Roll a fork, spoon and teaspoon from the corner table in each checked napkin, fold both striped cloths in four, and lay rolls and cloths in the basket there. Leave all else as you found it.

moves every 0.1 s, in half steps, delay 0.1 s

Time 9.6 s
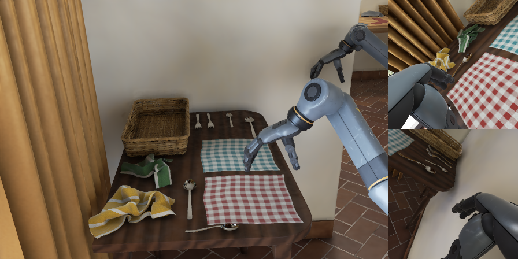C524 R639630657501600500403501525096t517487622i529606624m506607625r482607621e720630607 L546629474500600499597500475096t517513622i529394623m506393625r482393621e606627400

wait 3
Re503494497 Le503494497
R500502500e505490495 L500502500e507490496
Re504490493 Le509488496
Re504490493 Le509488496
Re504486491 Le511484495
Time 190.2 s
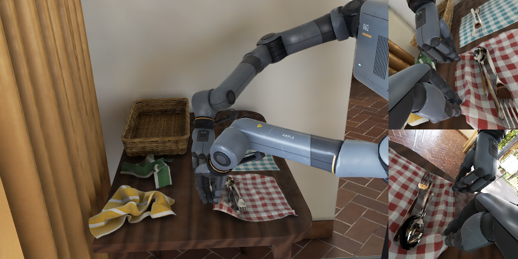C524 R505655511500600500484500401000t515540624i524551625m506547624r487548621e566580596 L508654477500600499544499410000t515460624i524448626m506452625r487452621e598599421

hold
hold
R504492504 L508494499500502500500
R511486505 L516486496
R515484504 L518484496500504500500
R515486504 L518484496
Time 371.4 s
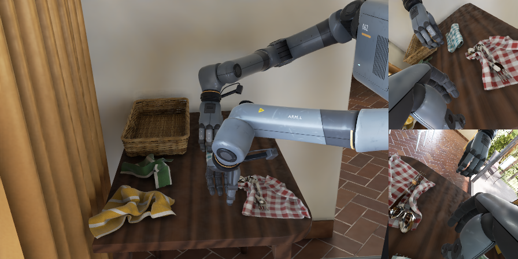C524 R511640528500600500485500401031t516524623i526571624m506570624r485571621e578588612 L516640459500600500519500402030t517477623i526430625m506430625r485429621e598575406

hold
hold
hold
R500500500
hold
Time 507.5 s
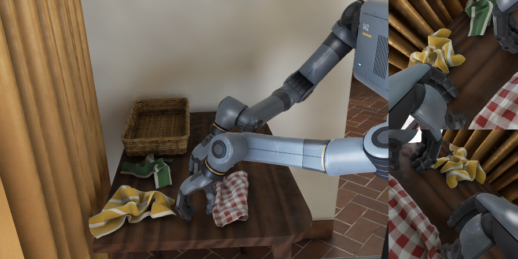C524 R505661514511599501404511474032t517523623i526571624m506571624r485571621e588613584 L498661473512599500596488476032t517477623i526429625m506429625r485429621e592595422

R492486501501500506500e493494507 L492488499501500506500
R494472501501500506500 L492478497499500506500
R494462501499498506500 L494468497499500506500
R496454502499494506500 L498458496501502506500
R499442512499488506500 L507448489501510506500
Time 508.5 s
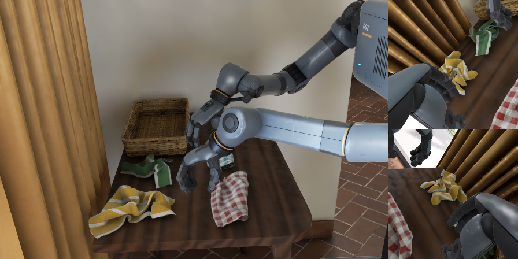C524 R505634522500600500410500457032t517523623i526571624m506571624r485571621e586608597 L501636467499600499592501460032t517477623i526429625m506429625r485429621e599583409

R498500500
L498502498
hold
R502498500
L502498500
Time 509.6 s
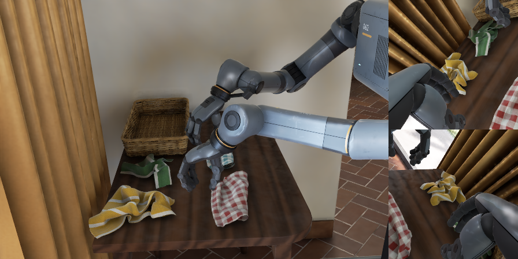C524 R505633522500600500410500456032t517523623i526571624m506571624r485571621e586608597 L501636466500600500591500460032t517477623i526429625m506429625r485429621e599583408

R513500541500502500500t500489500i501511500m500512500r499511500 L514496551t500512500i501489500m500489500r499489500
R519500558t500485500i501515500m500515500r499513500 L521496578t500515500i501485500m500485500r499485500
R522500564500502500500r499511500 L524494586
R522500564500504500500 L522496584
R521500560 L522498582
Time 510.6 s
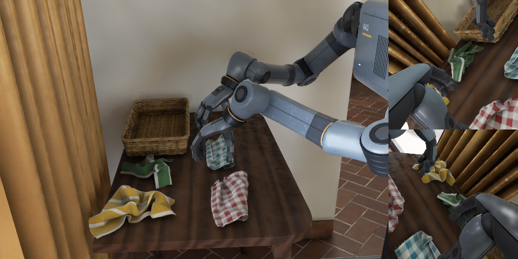C524 R514633550499600500408499460064t517506624i527587624m506587624r484587621e602608617 L511635503500600499592500461064t516493623i527413625m506413625r484413621e590594423

R519502558 L523504578500498500500
R519506558500502500500 L523508578
R521510558500504500500 L525510578500498500500
R521516558 L525512580
R519520558500502500500 L527516579500498500500
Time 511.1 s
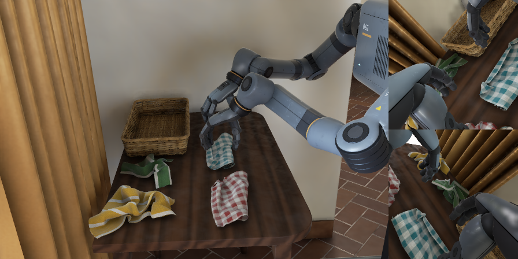C524 R520635566500600500407500462064t517506624i527587624m506587624r484587621e613606626 L517637525500600499593500463064t516493623i527413625m506413625r484413621e584599437

R519524558500504500500 L525518578e487512558
R521526558 L525520578e489510558
R517520542 L521514558500498500500e493508545
R509510521 L511508527
hold
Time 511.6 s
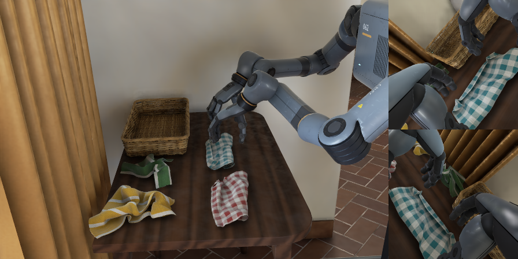C524 R525641581500600500407500464064t517506624i527587624m506587624r484587621e626603632 L524641546500600499593499464064t516493623i527413625m506413625r484413621e580602453

hold
hold
hold
hold
R498500500 L498500502
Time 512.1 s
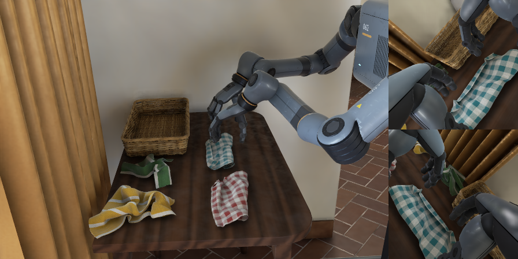C524 R525641581500600500407500464064t517506624i527587624m506587624r484587621e626603632 L524641546500600499593500464064t516493623i527413625m506413625r484413621e580602453

hold
hold
hold
R500522500t500498500i500502500m500503500r500502500 L500522500
R498542500t500495500i500505500m500506500r500505500 L500542502
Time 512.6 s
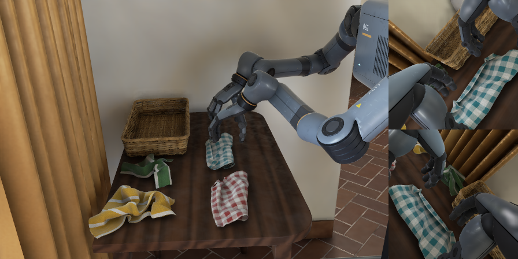C524 R525641581500600500407500464064t517506624i527587624m506587624r484587621e626603632 L524642546500600499593500464064t516493623i527413625m506413625r484413621e580602453

R496548500 L500546502
R496544500 L500542500
R498538500 L500538500
R502536498r500501500 L500534500
R502532500 L500530500
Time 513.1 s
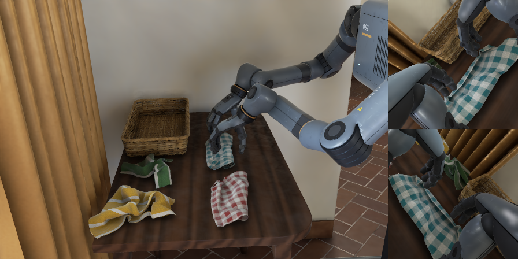C524 R524653581500600500407500464074t517502624i528592624m506593624r483592621e627606630 L524653546500600499593499464064t516493623i527413625m506413625r484413621e583605454

R500528500 L502526500
R500526500 L502524500
R500522500 L500520500
R500516500 L500516500
R500514500 L500514498e500498498
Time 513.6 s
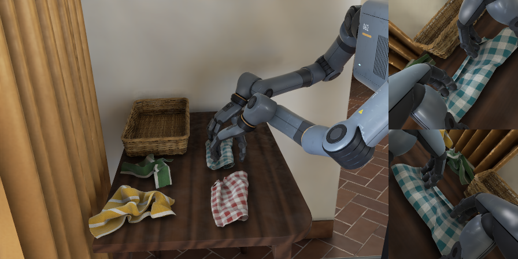C524 R524660581500600500407500464074t516501624i528592624m506593624r483593621e627608628 L524660546500600499593499464064t516493623i527413625m506413625r484413621e585607455

R500510500 L500512498
R500508500 L500508498
L500504500
hold
hold
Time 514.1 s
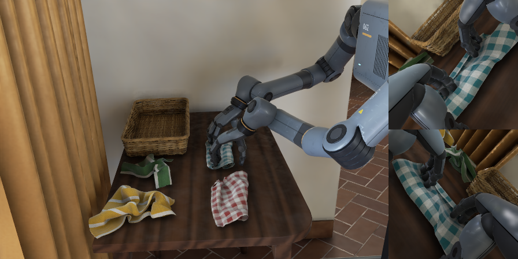C524 R524663582500600500407500464074t516501624i528592624m506593624r483593621e628609627 L524663546500600499593500464064t516493623i527413625m506413625r484413621e585607456

Rt500503500i500496500m500497500r500498500 Lt500496500i500503500m500503500r500502500
Rt500509500i499491500m500491500r501493500 Lt500490500i499509500m500508500r501508500
Rt500512500i499487500m500488500r501489500 Lt500487500i499512500m500512500r501511500
Rt500512500i499487500m500488500r501489500 Lt500488500i499512500m500512500r501512500
Rt500511500i499488500m500488500r501488500 Lt500490500i499512500m500512500r501512500
Rt500510500i499488500m500488500r501488500 Lt500491500i499512500m500512500r501513500
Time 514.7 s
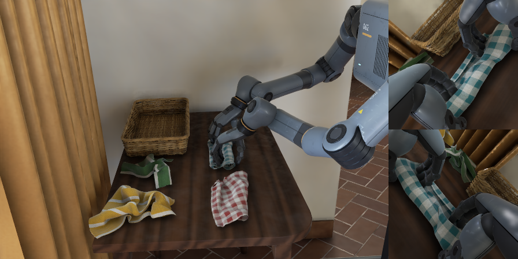C524 R524663582500600500407500464047t517514624i526577625m506579624r484580621e628609627 L524663546500600499593500464037t516479623i526426625m506426625r485425621e585607456

Rt500509500i499488500m500488500r501488500 Lt500491500i499512500m500512500r501513499
Rt501499500i500499500r501491500 Lt500489500i500501500m500505500r501506499
Rt501506499i500495499m500500499 Lt500500499i500501499m500502500r500505500
Rt501512498i499491498m500500499r500496500 Lt500495499i499507499m500503499r501506500
Rt501515498i499490498m500499499 Lt501491497i499510498m500506498
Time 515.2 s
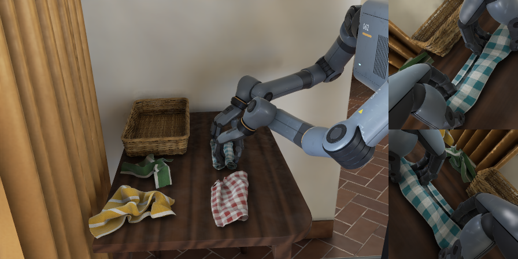C524 R524663582500600500407500464038t517516624i526573625m506568624r486566621e628609627 L524663546500600499593500465022t517473624i525433625m506436625r486439621e585607456

Lt501488497i499510498
R500500500
Lr500501500
Lm500502500
Rm500498500 Lt500494499i500505499
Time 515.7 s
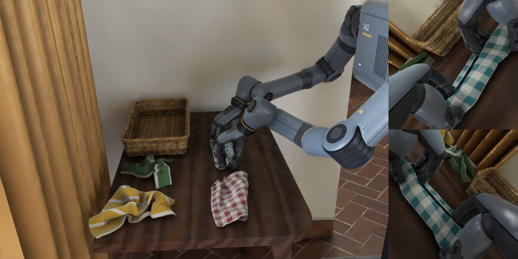C524 R524663581500600500407500464036t517518624i526573625m506567624r486564621e628609627 L524663546500600499594499465008t517466622i525441624m506442624r487445621e585607456

Ri499489498r500499500 L498500500r500501500
Rt501513498 Lt500494499i500505499m500502500r500502500
R498500500 Lt500493498i500506498
Rm500498500 Lm500502499r500502500
Lm500502499
hold
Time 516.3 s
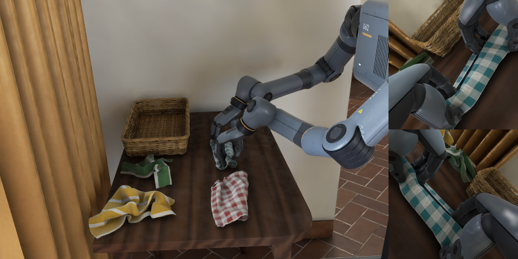C524 R524663582500600500407500464033t517519624i526572625m506566624r486563621e627609627 L523663546500600499594499465005t517465622i524442624m506444624r487447621e585607456

R500500498t501512498i499490498m500498499r500499500 L498502500
Rt500506499i499493499m500499500r500498500
R498502500t500504499i499494499m500499500r500497500
Rt500506499i499493499m500498500
Rt500507499i499493499 L500504498t501496499i500504499
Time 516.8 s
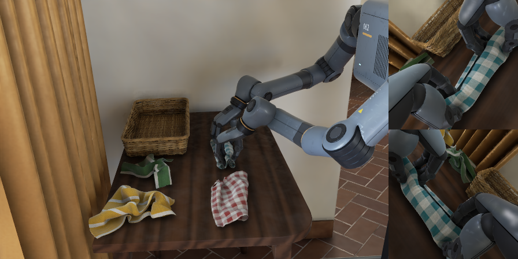C524 R523663581500600500407500464022t517527623i525566625m506564624r486561621e627609627 L523662546500600499594500465004t517464622i524442624m506444623r487448621e585607456

Rt500508499i499492499m500498500r500499500 Lt501495499i500505499m500501500
Rt500509498i499491498m500498500r500498500 L498504498t501494499
Rm500498500
Rt500509498i499490498m500498500r500498500 Lr500501500
R498504500500500500500 Lt500496499
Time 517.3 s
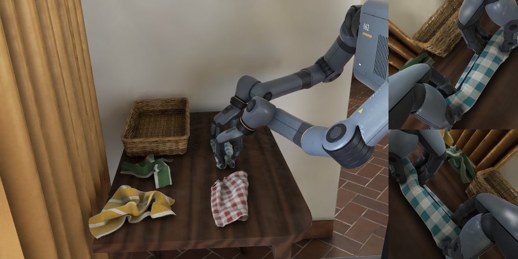C524 R523663581500600500407500464019t517527623i525566625m506561624r486558621e627609627 L523662546500600499593500464004t518464622i524443624m506445624r487448621e585607456

Rt500510498r500499500 Lt500498499i500504499
Rm500498500r500498500 L498504498t499498499i500503499
Ri499491498 Lt499500500i500501500m500499500
Rt501509498m500498500 Lt500498500i500502500m500500501
Rr500499499 Lt500495499i500504499m500501500
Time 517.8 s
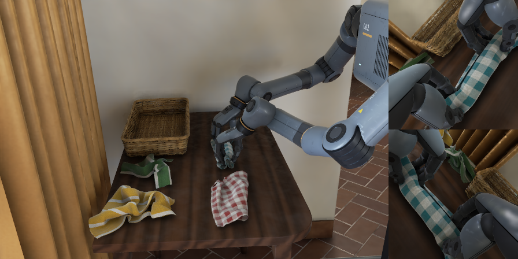C524 R523663581500600500406500465015t517530623i525564625m506559624r487556621e627609626 L523662546500600499593499465007t517467623i524442624m506444624r487448621e585607456

Rt500506499r500498500
Rt500504499i499493498 Lt500496499i500503499r500501500
Rt500503499r500499500 Lt500499500i500501500m500499500
Rt500502500i500494499
Rt500502500m500501501
Rt500501500i500495499
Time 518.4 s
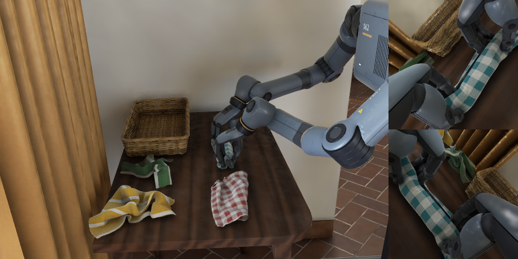C524 R523663581500600500406500465014t517530623i525562625m506558624r487554621e627609626 L523663546500600499593499465009t517468624i524442625m506444624r487449621e585607456

Rt500503499i500494498m500499500r500499500 Lt500497499i500502499m500501500
Rt500508498i499492497m500498499 Lt500493499i500504499m500502500
R502502500t500512497i499490497m500497499 Lt500489497i499506498m500503499
Rt501513497 Lt500488497i499507498m500503499
Lt501488497i499508498m500503499
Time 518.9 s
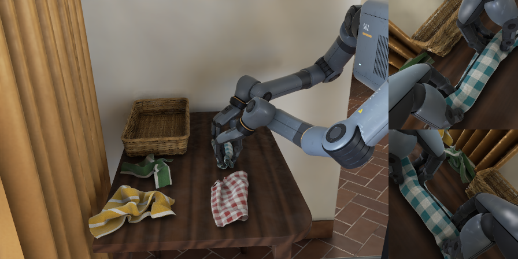C524 R523662581500600500406500465013t517530623i525562625m506557624r487553621e627609627 L523663546500600499593499465007t517467624i524443625m506445624r487449621e585607456

R500502500i499489497
Lt501487496r500501500
Rt500512497m500498500r500499500 Li499509497m500503499
Lr500501500
Ri499488497 L500500500r500501500
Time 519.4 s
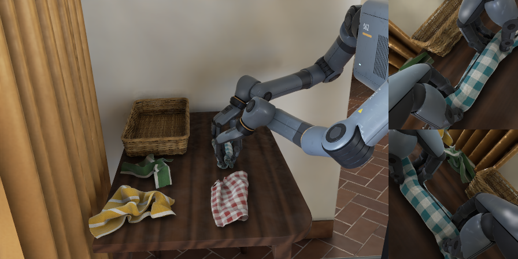C524 R523662581500600500406500465011t518531623i525562626m506555624r487553621e627609627 L523663546500600499594499465004t517466623i524443625m506447624r487450621e584607456

Rt500512497r500499500
Rt500513497m500498499
Ri499487496r500499500
Rr500499500
Rm500498499r500499500
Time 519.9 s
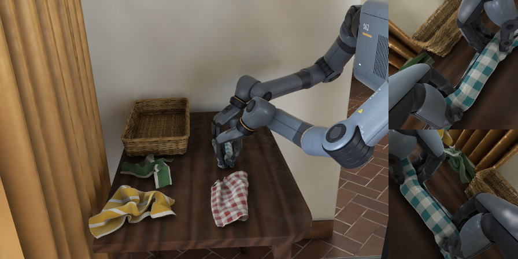C524 R523662581500600500406500465011t518531624i525562626m506555624r487551621e627609627 L523663546500600499594499465003t517465623i524444625m506447624r487451621e585607456

Rt500514496
hold
hold
R502502500
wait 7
R502496500 L502494500
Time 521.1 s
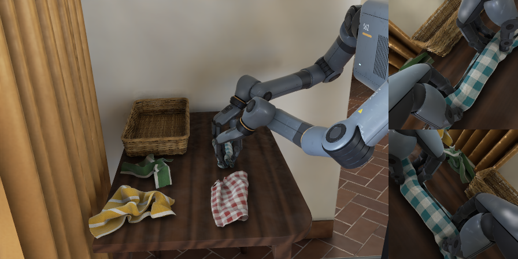C524 R523662581500600500406500465011t518531624i525562626m506555624r487550621e627609627 L523663546500600499594499465003t517465623i524444625m506447624r487451621e585607456

R504490502 L504488500
R506486501i499487496 L504484500
R506482499t500513496 L504482500
R504482500t500507498i499490497 L504482500
R504482500 L504484500
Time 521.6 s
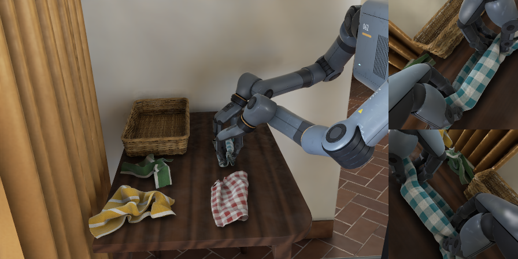C524 R524660581500600500406500465009t518532624i525561626m506554624r487550621e628608628 L524660546500600499594500465002t517464623i524444625m506447624r487451621e584607455

R504482502 L504484500
R504484502 L504482500
R504484500 L506484499
R504484500 L506486499
R504490500
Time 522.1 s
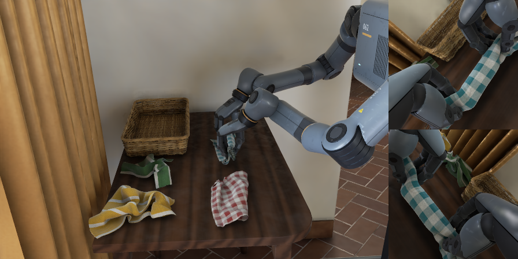C524 R525655581500600500406500465009t518532624i525561626m506554623r487550621e628607629 L525655546500600499594500465001t517464623i524444625m506447624r487451621e584606454

L500496500
hold
hold
R507492523 L509492521
R513484545 L515486543
